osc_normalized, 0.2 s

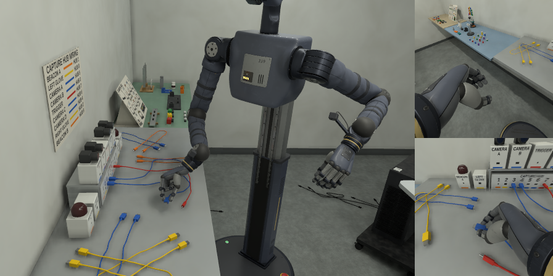R 498 -99 50, 51 33 -79, 54 -84 0, 1, tips 16 34 124, 15 60 126, 6 40 64, -9 38 59, -21 38 54. L 265 371 241, 19 -49 -85, -93 -36 0, 30, tips 15 -24 124, 21 -69 125, 4 -69 125, -12 -70 122, -27 -72 109. Base. Camera 1240 690 776, -71 -58 -40, -65 76 5

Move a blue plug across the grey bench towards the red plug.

[-0.008, 0.053, -0.063, -0.003, -0.001, 0.014, 1.00, 0.000, 0.000, 0.000, 0.000, 0.000, 0.000, 0.000, 0.000, 0.000, 0.000, 0.000, 0.000, 0.000, 0.000, 0.000, 0.000, 0.000, 0.000, 0.000, 0.000, 0.000, 0.38, 0.000, 0.000, 0.000, 0.000, 0.000, 0.000, 0.000, 0.000, 0.000, 0.000, 0.000, 0.000, 0.000, 0.000, 0.000, 0.000, 0.000, 0.000]
